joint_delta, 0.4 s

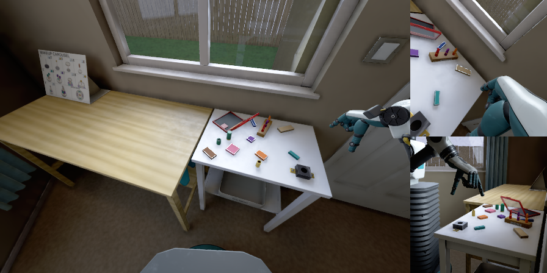R joints 36 57 104 56 -89 11, 529 -474 181, 0 0 -100, 100 0 0, 72, tips 15 -12 123, 15 106 124, 6 44 75, -10 40 66, -22 39 60. Torso joints 229. Base. Camera 147 -1 564, 69 4 -73, 4 -100 -1

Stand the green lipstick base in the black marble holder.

R500492508501495494488t500512501i500489501m500499501r500500500l500500500 B500500500
